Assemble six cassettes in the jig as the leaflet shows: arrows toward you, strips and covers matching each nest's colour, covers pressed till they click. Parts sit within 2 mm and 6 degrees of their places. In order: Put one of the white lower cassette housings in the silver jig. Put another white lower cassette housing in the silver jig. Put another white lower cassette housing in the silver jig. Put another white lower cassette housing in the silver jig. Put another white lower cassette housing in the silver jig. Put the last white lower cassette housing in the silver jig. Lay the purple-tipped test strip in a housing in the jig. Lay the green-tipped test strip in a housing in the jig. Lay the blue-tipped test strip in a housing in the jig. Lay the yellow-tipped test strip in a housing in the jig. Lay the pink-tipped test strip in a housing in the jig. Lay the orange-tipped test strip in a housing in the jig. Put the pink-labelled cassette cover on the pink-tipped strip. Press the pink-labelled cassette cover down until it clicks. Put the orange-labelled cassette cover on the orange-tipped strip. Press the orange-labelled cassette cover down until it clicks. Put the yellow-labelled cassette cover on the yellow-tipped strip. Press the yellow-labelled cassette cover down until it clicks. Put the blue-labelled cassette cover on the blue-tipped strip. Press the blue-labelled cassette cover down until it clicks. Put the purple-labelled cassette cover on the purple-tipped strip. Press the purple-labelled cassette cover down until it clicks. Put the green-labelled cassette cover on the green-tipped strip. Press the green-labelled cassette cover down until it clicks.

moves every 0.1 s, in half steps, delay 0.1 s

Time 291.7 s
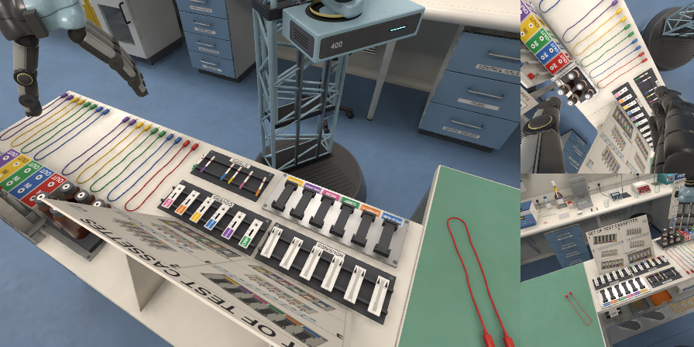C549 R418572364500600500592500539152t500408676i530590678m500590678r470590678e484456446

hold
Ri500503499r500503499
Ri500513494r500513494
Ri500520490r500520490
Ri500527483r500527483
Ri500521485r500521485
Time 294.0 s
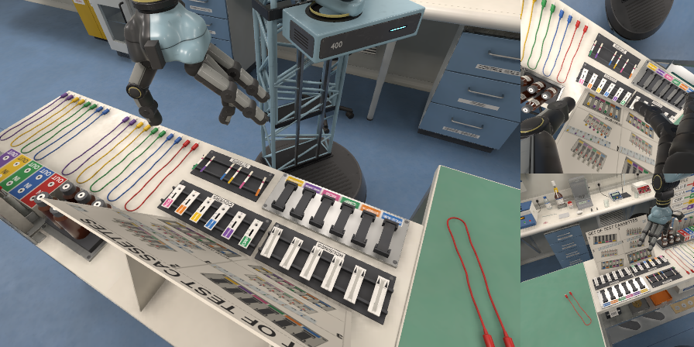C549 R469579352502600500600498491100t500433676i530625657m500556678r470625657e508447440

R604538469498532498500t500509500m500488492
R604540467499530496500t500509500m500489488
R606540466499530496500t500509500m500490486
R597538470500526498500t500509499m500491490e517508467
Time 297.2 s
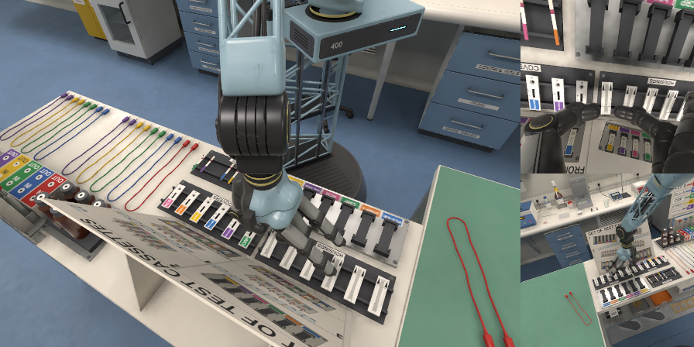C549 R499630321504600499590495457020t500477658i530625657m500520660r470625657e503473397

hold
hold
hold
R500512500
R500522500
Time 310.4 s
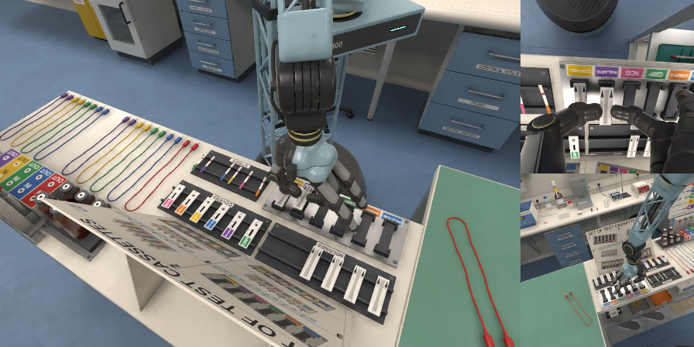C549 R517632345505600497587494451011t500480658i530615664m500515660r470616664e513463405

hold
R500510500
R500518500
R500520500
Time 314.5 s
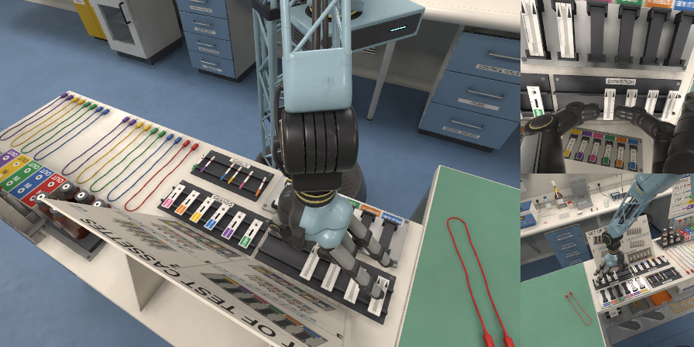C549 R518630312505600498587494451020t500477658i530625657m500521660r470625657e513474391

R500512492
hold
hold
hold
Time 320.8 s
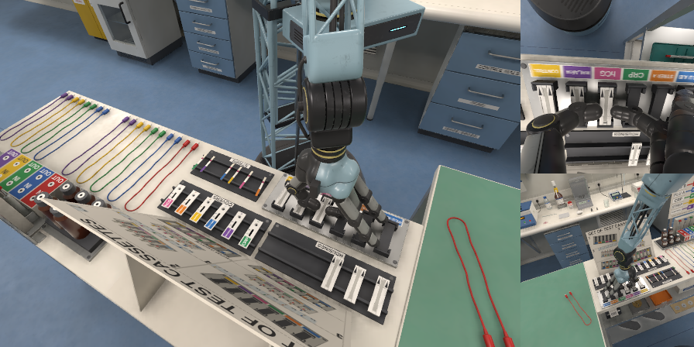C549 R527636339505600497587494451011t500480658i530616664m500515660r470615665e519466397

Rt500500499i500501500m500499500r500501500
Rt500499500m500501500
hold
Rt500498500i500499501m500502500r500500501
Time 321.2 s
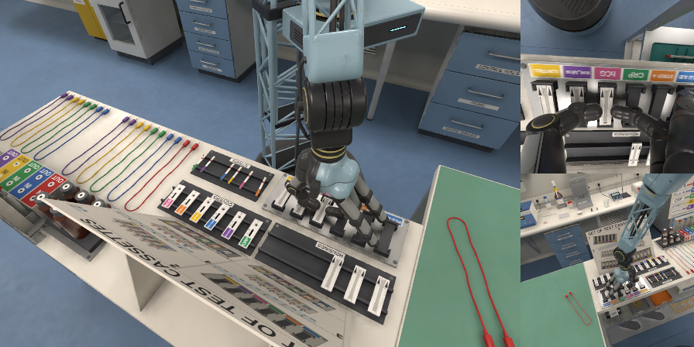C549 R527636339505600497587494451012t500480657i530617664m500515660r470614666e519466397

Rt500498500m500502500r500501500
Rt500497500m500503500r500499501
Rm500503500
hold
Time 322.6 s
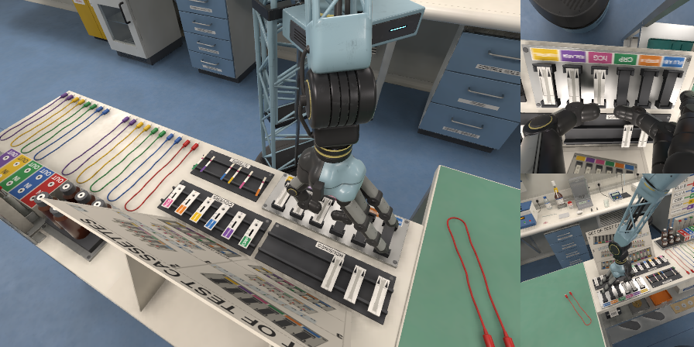C549 R527629330505600497587494451020t500477657i530621660m500520660r470618663e519465399

R499500392i500502498r500505495e495548450
R500504406500502502500r500503497e499546453
R501510423e502542460
R502514449i500504496e502532470
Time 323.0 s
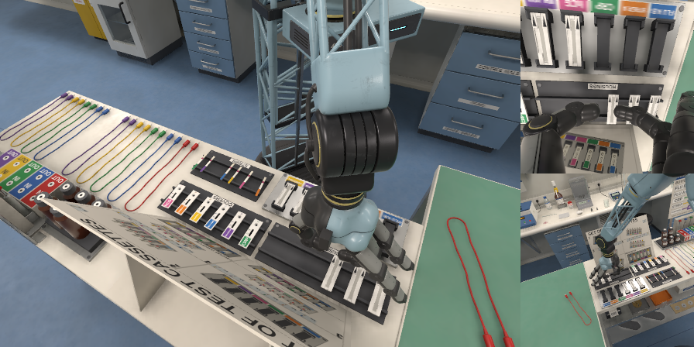C549 R527630309505600498587495450020t500477657i530621660m500520660r470623658e518474389

R499518475i500503497e500522480
R500512492e500510490
R500504498e500502498
Ri500503497e502500500
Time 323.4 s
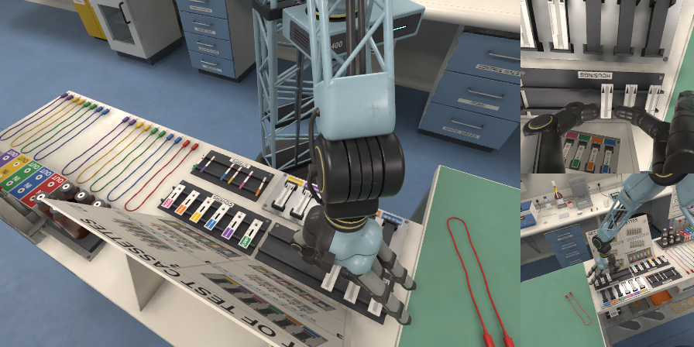C549 R527633304504600498586495450021t500477657i530620661m500520660r470624657e518479385

hold
Ri500503497
Ri500503497
Ri500503497
Ri500503497
R500502500
R500508500
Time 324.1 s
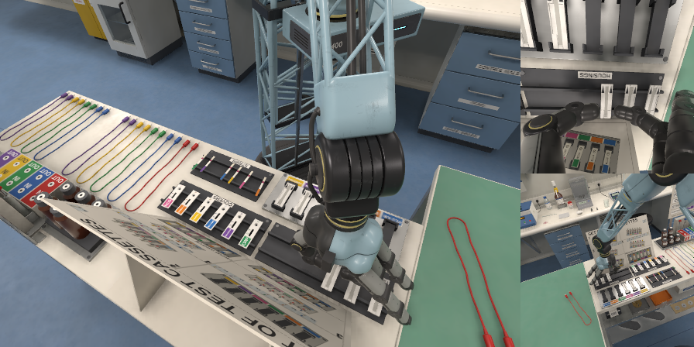C549 R527633304504600497587495450021t500477657i530616664m500520660r470624657e519479385

R500516500
R500518500i500506495
R500516500
R500512500
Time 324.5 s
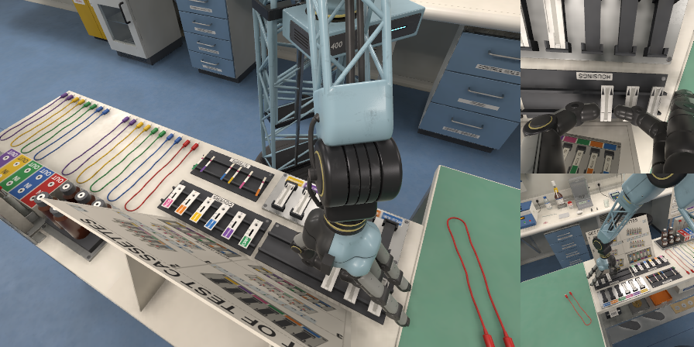C549 R527635304504600497587495450021t500477657i530616664m500520660r470624657e518481383

Ri500505496
R500502500i500505496
Ri500505496
Ri500504496
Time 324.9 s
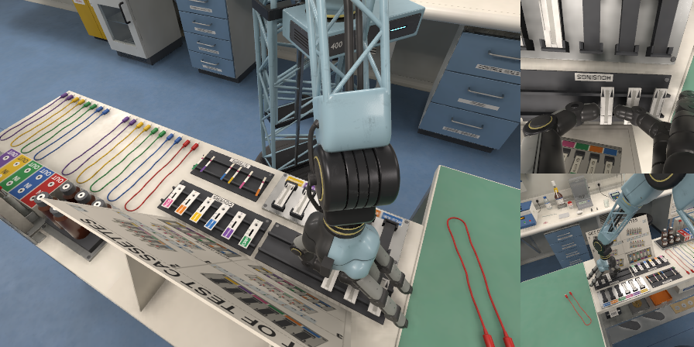C549 R527637304504600497587495450021t500477657i530621661m500520660r470624657e518482383

hold
R500500500
hold
hold
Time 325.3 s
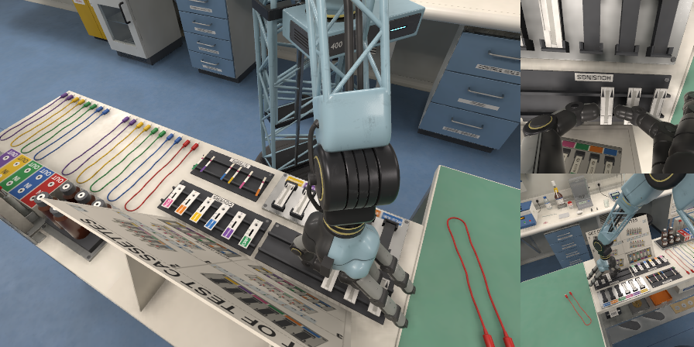C549 R527637304504600497587495450021t500477657i530624657m500520660r470624657e518482383

Rt500503501m500497500
Rt500505501m500495500
Rm500495500
Rt500504500m500495500
Rt500504500m500499500
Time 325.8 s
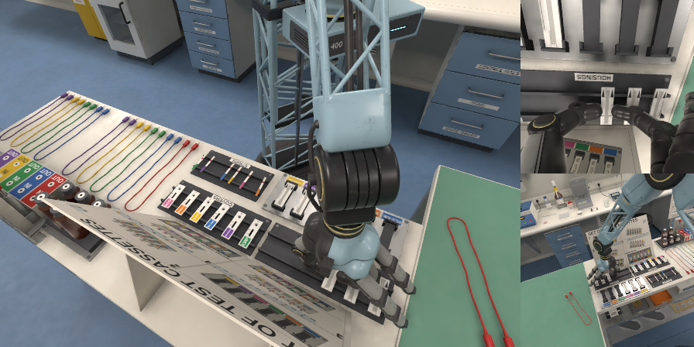C549 R527637304504600497587495450012t500481658i530624657m500516660r470624657e518482383

Rt500500499i500498502m500498499r500499501
Ri500495504r500496504
Ri500494505r500494505
Ri500494505
hold
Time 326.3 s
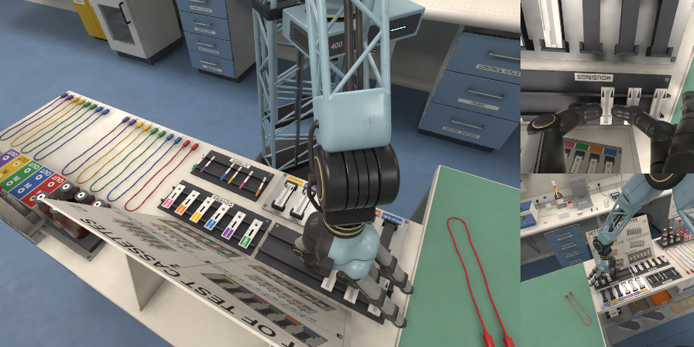C549 R527637304504600497587495450012t500480658i530620660m500516660r470621660e518482383

Rt500501500i500497502m500497499r500497502
hold
hold
R500494500
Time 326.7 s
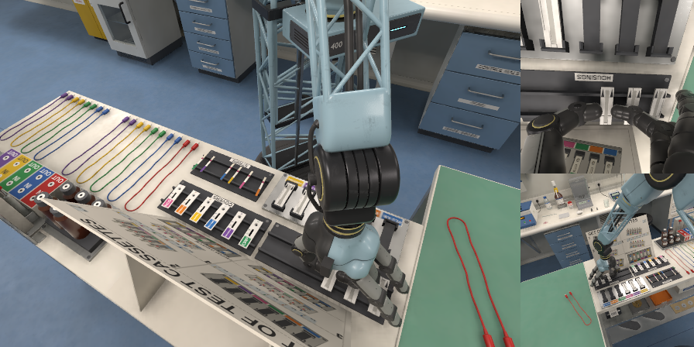C549 R527637304504600497587495450012t500480658i530616664m500516660r470616664e518482383

R502486502
R504470509
R508460522
R517466550
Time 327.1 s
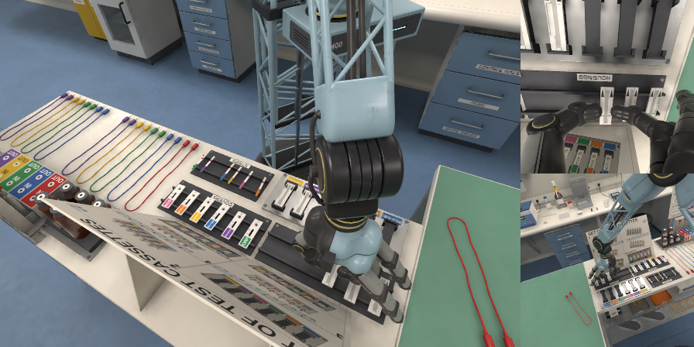C549 R528633305504600497586495450012t500480658i530616664m500515660r470616664e519480384

R526480576
R533492592
R533498592
R527504581
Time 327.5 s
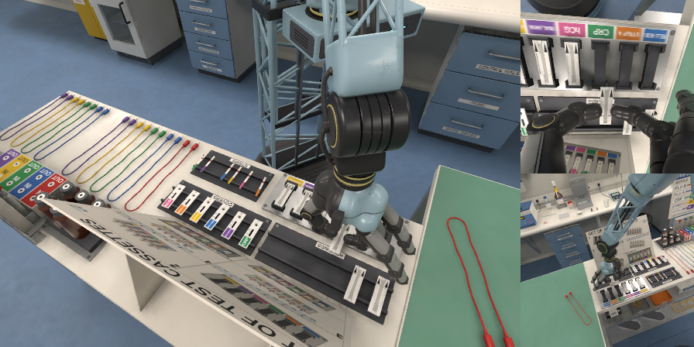C549 R533629321504600497586495450012t500480658i530616664m500515660r470616664e522470392

R522506565
R514510543
R508514524
R502510509
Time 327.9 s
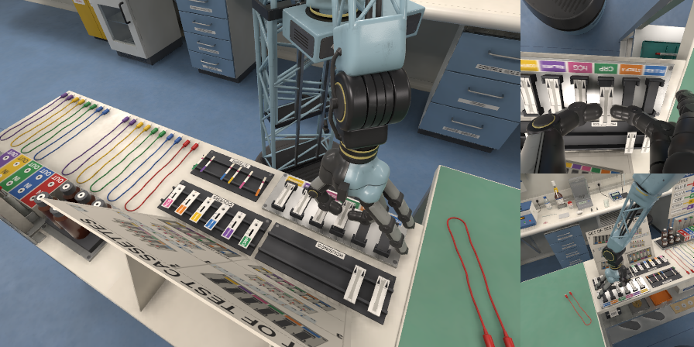C549 R537631333504600497586495450011t500480658i530616664m500515660r470616664e525465397

R500504502502498498500
hold
R500500500
Rt500502499i500500501
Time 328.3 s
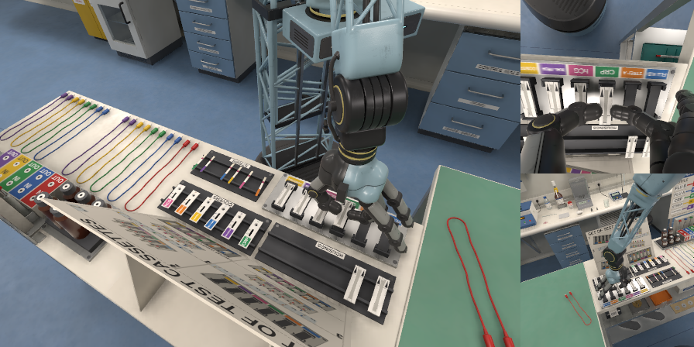C549 R537632334505600498587495451011t500480658i530616664m500515660r470616664e524465397

hold
hold
R500508500i500502498
R500516498
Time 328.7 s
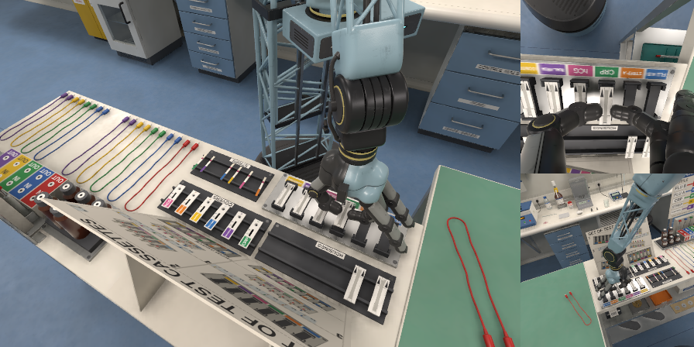C549 R537632334505600498587495451011t500481658i530616664m500515660r470616664e524466397

R500520498
R500516500i500498501
R502510500
R502506500
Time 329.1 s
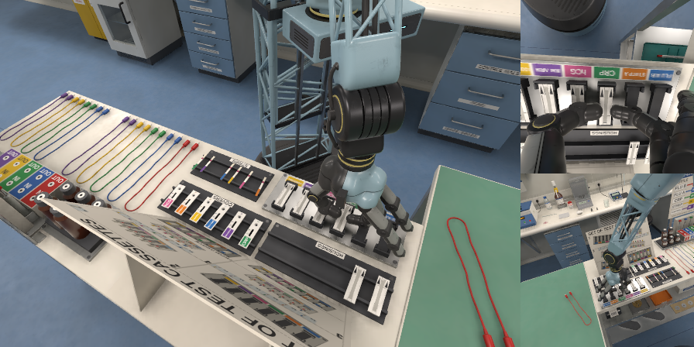C549 R537636333505600498587495451010t500481658i530617663m500515660r470616664e524468394

R500504500
hold
hold
hold
hold
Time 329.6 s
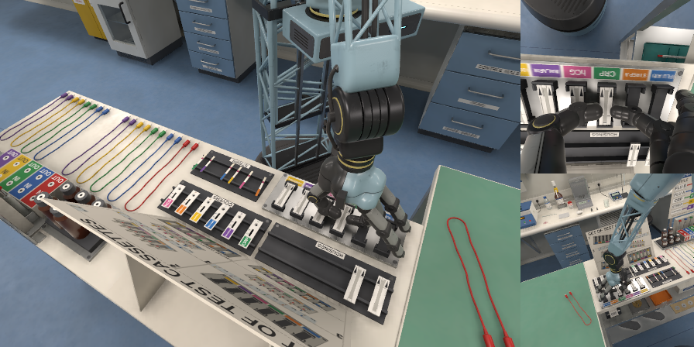C549 R537636333505600498587495451010t500481658i530615664m500514660r470616664e524468394

Rt500501500
Rt500499500m500500501
Rm500501500
hold
Rt500498500m500502500
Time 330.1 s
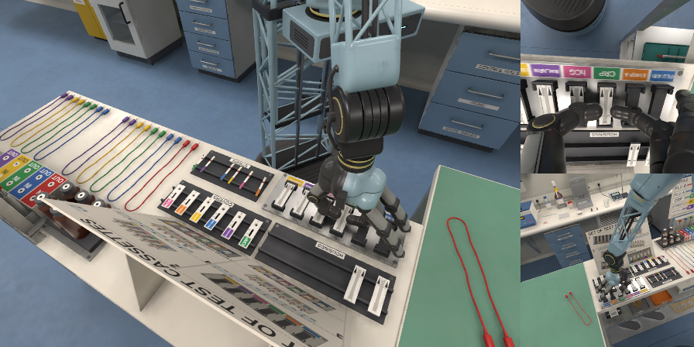C549 R537636333505600498587495451011t500480658i530615664m500515660r470616664e524468394

Rt500498500m500502500
Rt500496500i500503498m500505500r500503498
Rt500498500i500506495r500506496
Ri500507495r500506495
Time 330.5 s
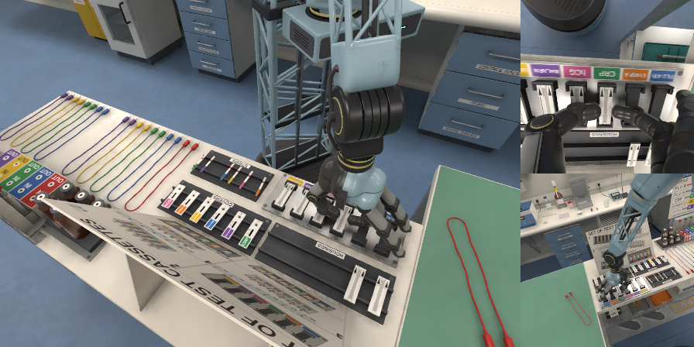C549 R537636333505600498587495451017t500478658i530617663m500518660r470618663e524468394

Ri500506495r500505496
Rm500501500
Ri500501499r500502498
hold
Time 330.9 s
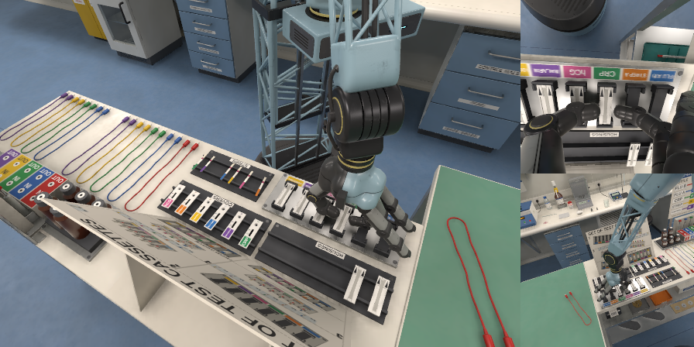C549 R537636333505600498587495451020t500477658i530621660m500521660r470624657e524468394

Ri500505496r500501499
Rr500504496
R500496500i500501498
R500490500r500504497
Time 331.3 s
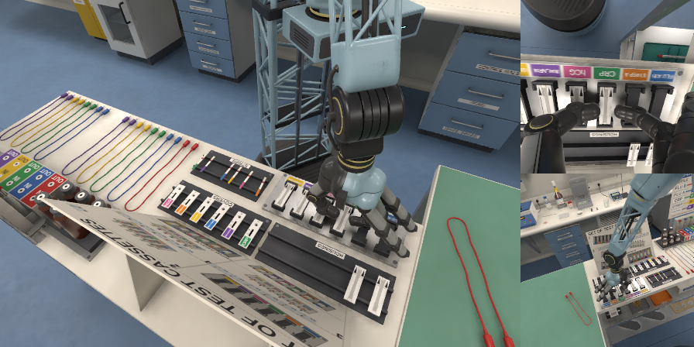C549 R537636333505600498587495451020t500477658i530625657m500521660r470622659e524468394

R502478492
R500466480i500501500r500502498
R499466455i500500501
R496478424i500500501
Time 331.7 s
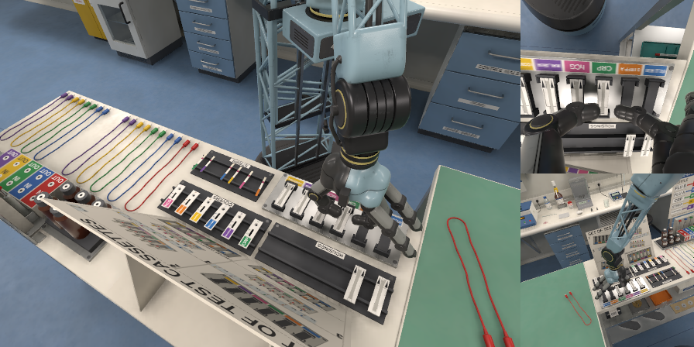C549 R537631330505600498587495451020t500477658i530626656m500521660r470625656e525466396

R497494400
R497500391
R497502400i500501499
R498506414i500502498
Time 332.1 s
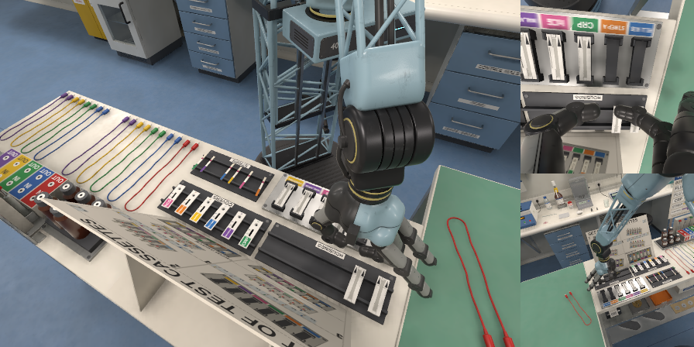C549 R537629311505600498587495451020t500477658i530623659m500521660r470625656e524473389

R500512437498502502500
R499518463
R501514486
R499508496i500503497
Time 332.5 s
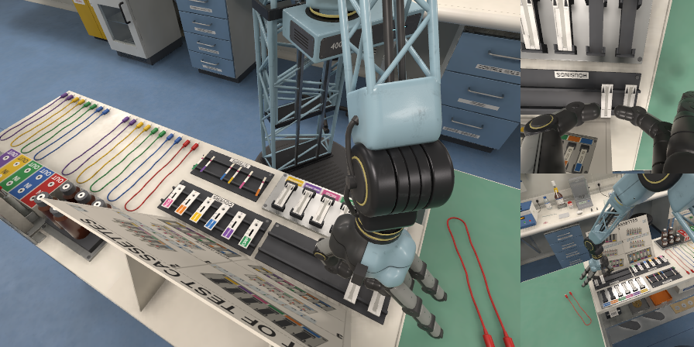C549 R536632299504600498586495450020t500477658i530623659m500521660r470625656e524481382

hold
hold
R500500502
hold
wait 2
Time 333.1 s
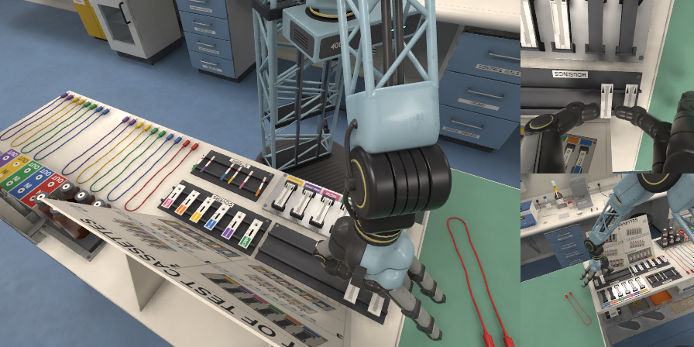C549 R536633299504600497587495450020t500477658i530622659m500521660r470625656e524481381

R500508500
R502516500
R502520500
R500516500
R500512500
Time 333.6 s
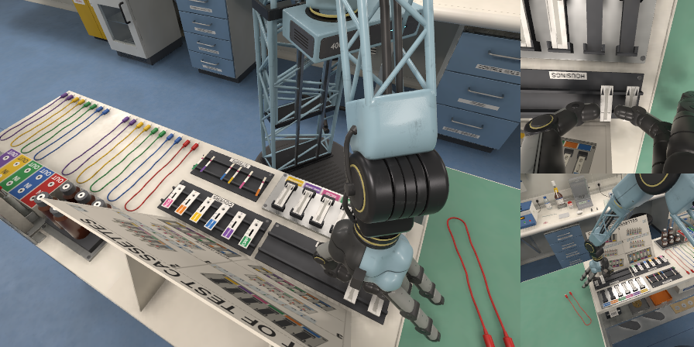C549 R537635299504600498587495450020t500477658i530622659m500521660r470625656e524483380

R500508500
hold
hold
hold
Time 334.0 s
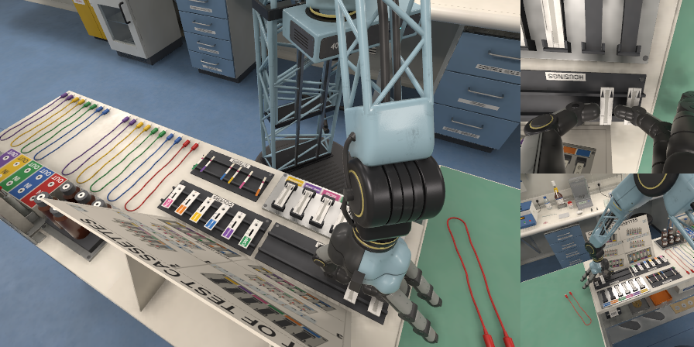C549 R536637299504600497587495450020t500477658i530622659m500521660r470625656e524484379

R500500500
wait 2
Rt500504500i500502498m500496500
Rt500505500m500495500
Rm500495500
Rt500504500m500495500
Rt500499499m500499499
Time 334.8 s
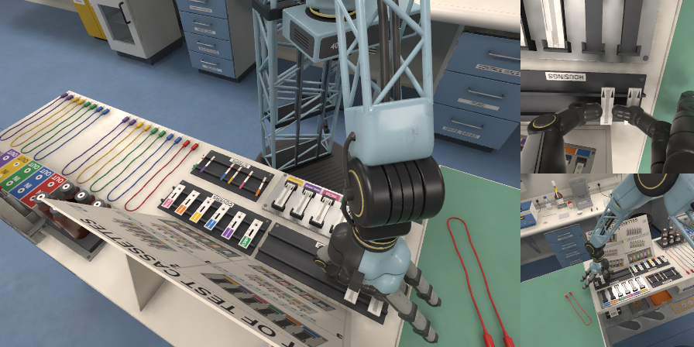C549 R536637299504600497587495450013t500481658i530621660m500517661r470625656e524484379

Ri500501499m500498498r500496503
Rt500500499i500499500r500494505
Rt500502499m500497499r500494505
Ri500501499m500498500r500495504
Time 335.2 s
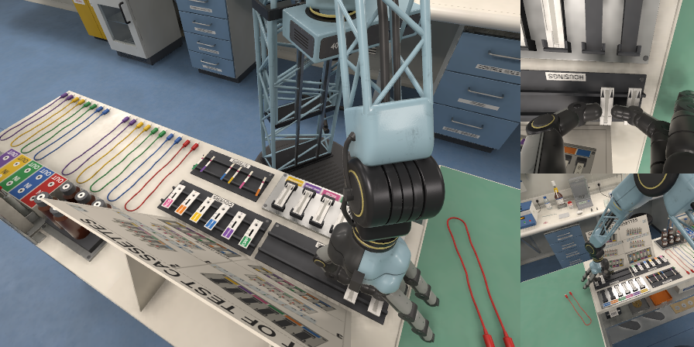C549 R536637299504600497587495450013t500480658i530618663m500516660r470621660e524484379

Ri500503498r500496503
hold
hold
R500494500
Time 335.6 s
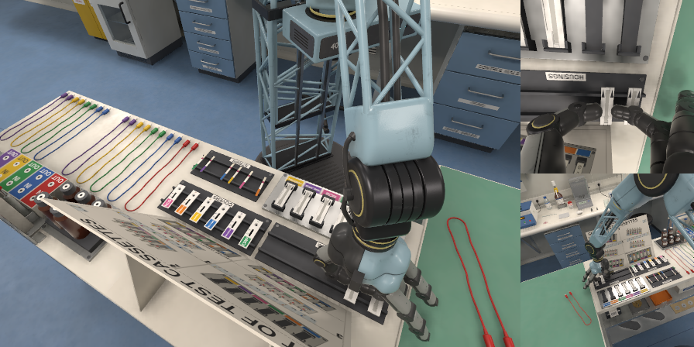C549 R536637299504600497587495450012t500480658i530619662m500516660r470616663e524484379

R500484502
R504470509
R508460522
R519466549
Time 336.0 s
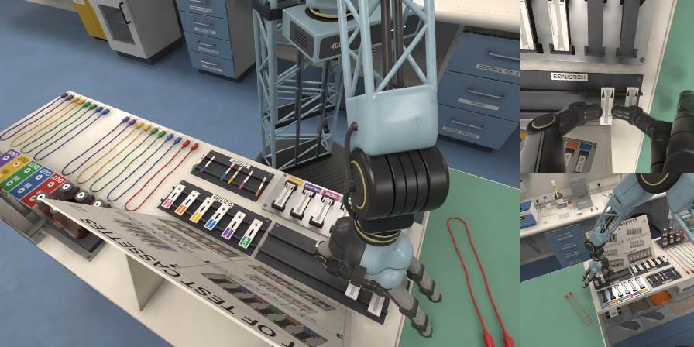C549 R537633300504600497587495450012t500480658i530620662m500516661r470616664e524482381

R528480577
R535492592
R535498592
R531502581
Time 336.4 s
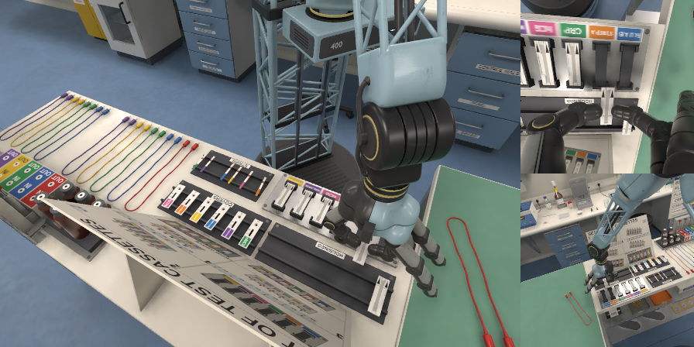C549 R543629315504600497587495450012t500480658i530620661m500516661r470616664e528472389

R524506564
R516512542
R508514522
R502510509
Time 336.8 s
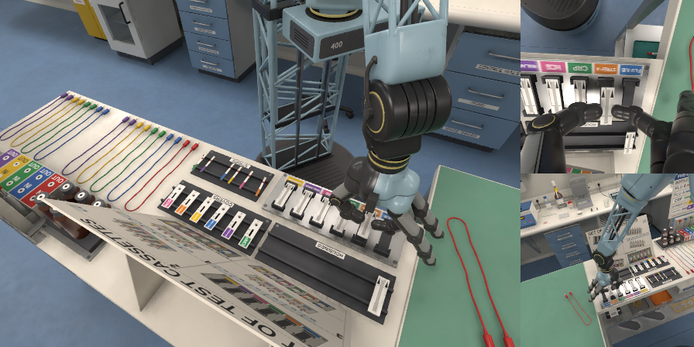C549 R547631327504600497586495450012t500480658i530620661m500516661r470616664e531467394

hold
hold
hold
hold
R500508500500498500500
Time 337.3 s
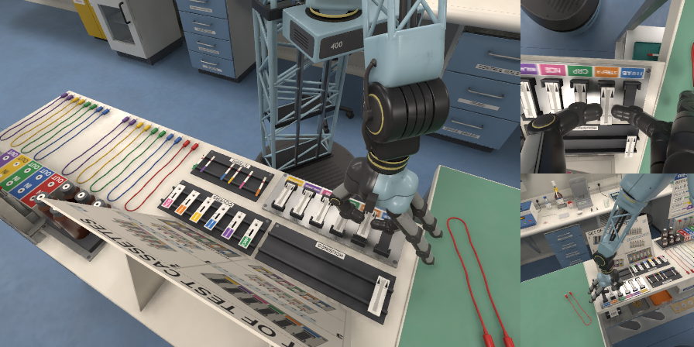C549 R547632328504600497586495450012t500480658i530620661m500516661r470616664e531467393

R500516502
R500520502
R500516500
R500512500
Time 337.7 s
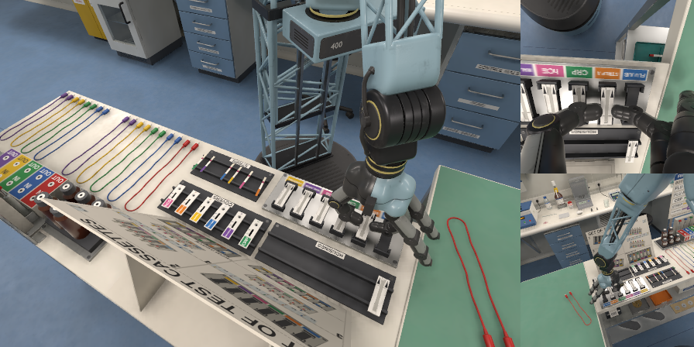C549 R547635328504600497587495451012t500480658i530620661m500516661r470616664e531468392

R498508500
hold
R500502500
hold
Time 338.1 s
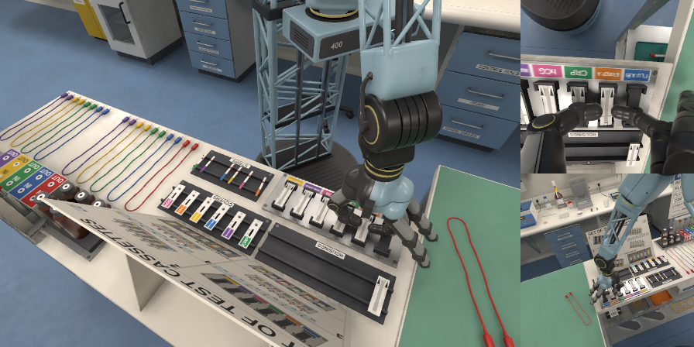C549 R547636328504600497587495451012t500481658i530620661m500516660r470616664e531470390

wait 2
Rt500501500
Rt500499500m500499500
Rm500501500
Rt500499500
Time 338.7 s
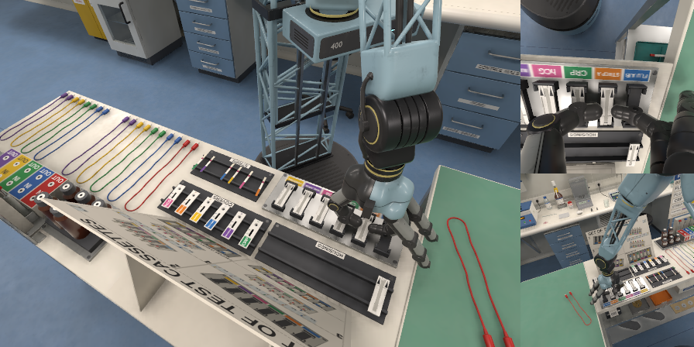C549 R547636328504600497587495451012t500480658i530620661m500516661r470616664e531470390

Rt500498500m500502500
Rt500496500i500502498m500505500r500503497
Rt500498500i500503497r500506496
Ri500504496r500507495
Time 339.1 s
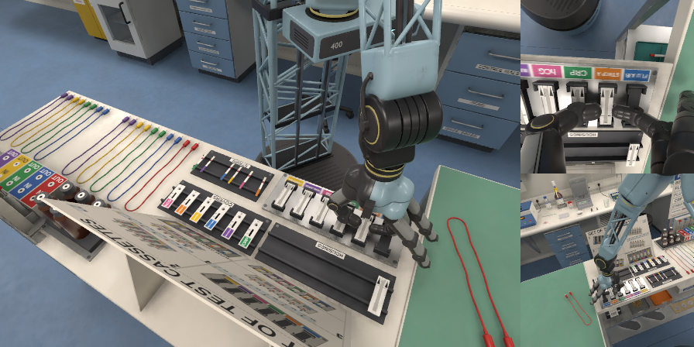C549 R547636328504600497587495451016t500478658i530620661m500518661r470617663e531470390

hold
Ri500502498r500501498
Rr500501499
Rr500502498
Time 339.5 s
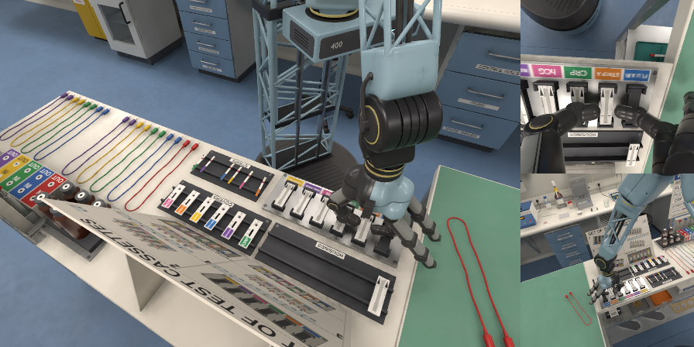C549 R547636328504600497587495451020t500477658i530624658m500521661r470623658e531470390

Rr500503497
Rr500504496
hold
R500496500r500503497
R500490500
R499478494
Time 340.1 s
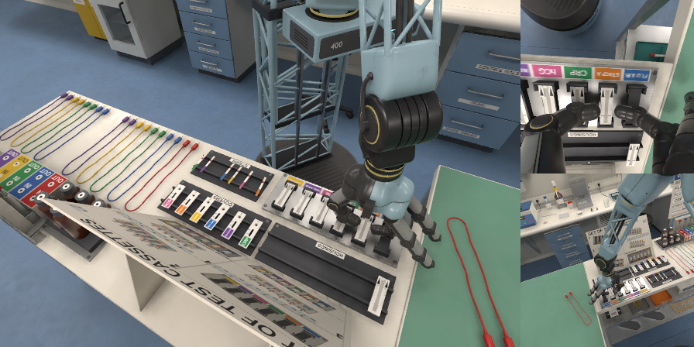C549 R547636328504600497587495451021t500477658i530624657m500521661r470621660e531470390

R500464480i500501500r500503497
R499466453
R497480422
R495494401r500503497
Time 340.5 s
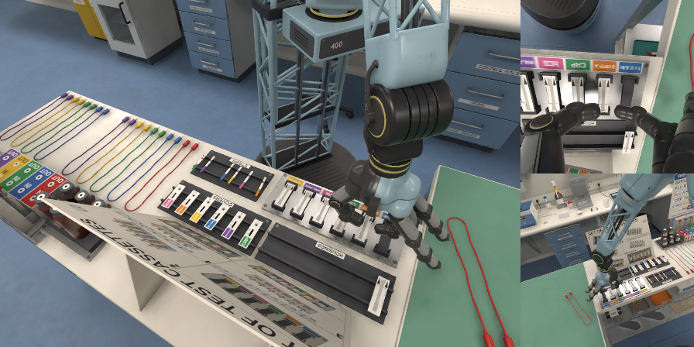C549 R547630324504600497587495451021t500477658i530625656m500521661r470620661e531468392

R496500393
R497502400r500503497
R498506414r500506494
R498512436
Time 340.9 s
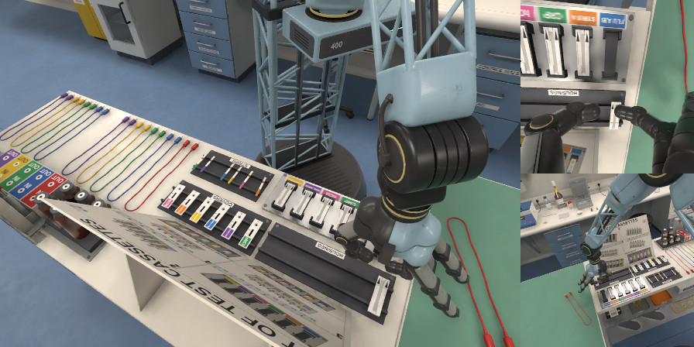C549 R546629303504600498587495451021t500477658i530625657m500521661r470618663e530477383

R499516463
R499516485
hold
R500502500
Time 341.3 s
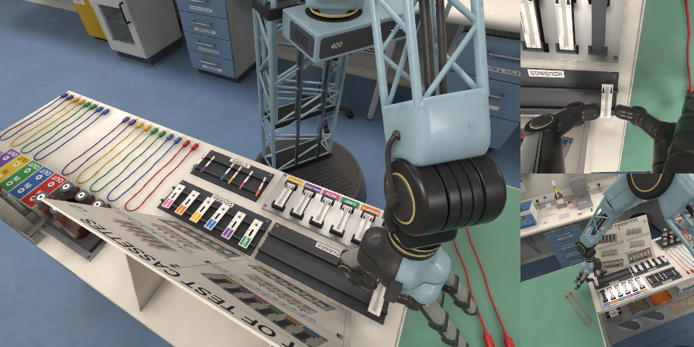C549 R546632294504600498587495451021t500477658i530625657m500521661r470619662e530484378

hold
hold
hold
R500508500500502500500
R500516500
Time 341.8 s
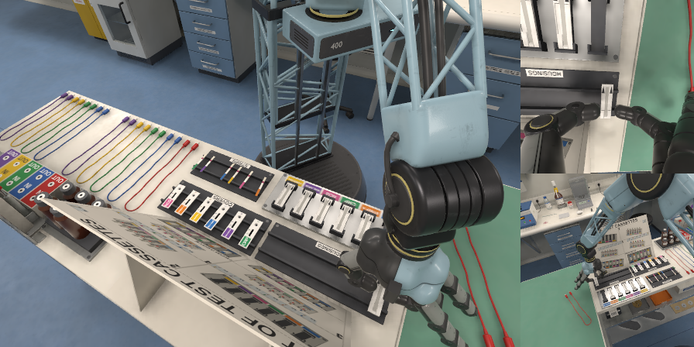C549 R546633294504600497587495451021t500477658i530625657m500521661r470619662e530484378

R500520498
R500516498
R500510500
R500506500
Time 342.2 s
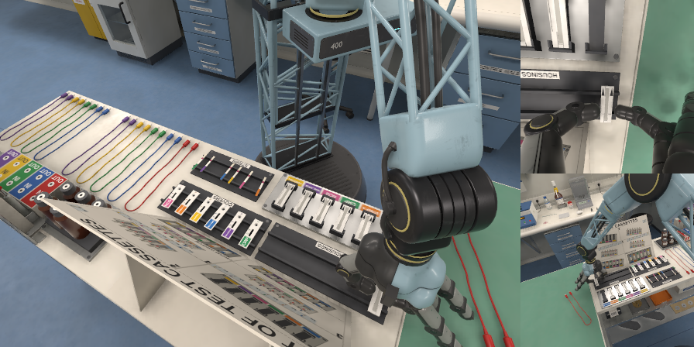C549 R546636293504600498587495450021t500477658i530625657m500521661r470619662e530486376

R500504500
hold
hold
hold
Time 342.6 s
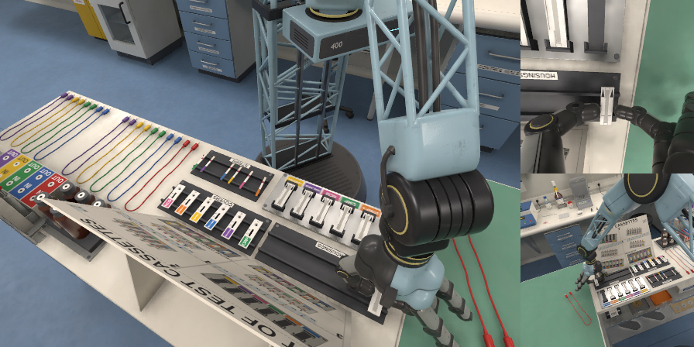C549 R546637293504600497587495450021t500477658i530625657m500521661r470619662e530486376

hold
Rt500503500m500496499
Rt500505500m500494499
hold
Rt500504500m500495500
Rt500499500m500499500
